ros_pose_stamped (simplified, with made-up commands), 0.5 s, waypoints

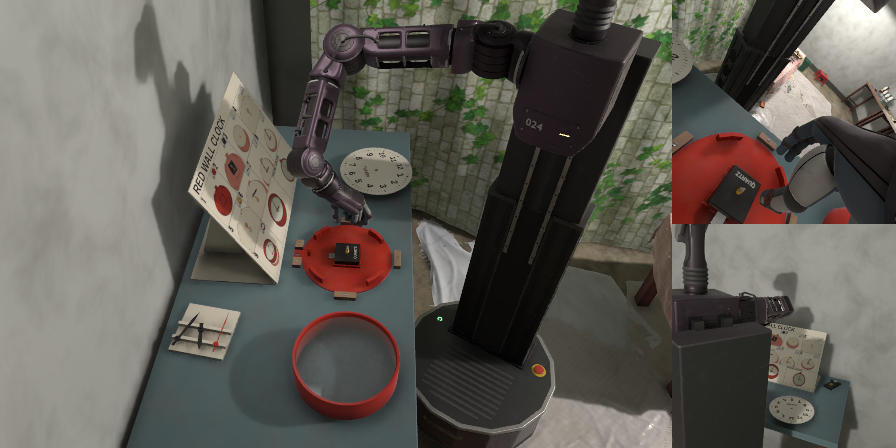R 345 -330 136, 0 -1 -100, -49 87 0, 41, tips 13 12 105, 20 66 106, 5 66 105, -8 34 55, -18 33 50. Base. Camera 1151 167 1092, -58 -39 -72, -56 83 1
pose: {position: {x: 0.3449, y: -0.3302, z: 0.1357}, orientation: {x: 0.255, y: -0.967, z: 0.002, w: 0.003}}
gripper: {position: 0.0410}
thumb: {thumb_x: 0.0127, thumb_y: 0.0125, thumb_z: 0.1051}
index: {index_x: 0.0196, index_y: 0.0660, index_z: 0.1057}
middle: {middle_x: 0.0051, middle_y: 0.0662, middle_z: 0.1055}
ring: {ring_x: -0.0081, ring_y: 0.0337, ring_z: 0.0551}
little: {little_x: -0.0180, little_y: 0.0326, little_z: 0.0497}
base: {forward: 0.0000, left: 0.0000, turn_left: 0.000}

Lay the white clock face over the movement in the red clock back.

pose: {position: {x: 0.2958, y: -0.3359, z: 0.1309}, orientation: {x: 0.082, y: -0.987, z: 0.138, w: -0.002}}
gripper: {position: 0.0072}
thumb: {thumb_x: 0.0132, thumb_y: 0.0304, thumb_z: 0.1031}
index: {index_x: 0.0192, index_y: 0.0513, index_z: 0.1044}
middle: {middle_x: 0.0051, middle_y: 0.0515, middle_z: 0.1041}
little: {little_x: -0.0178, little_y: 0.0326, little_z: 0.0497}
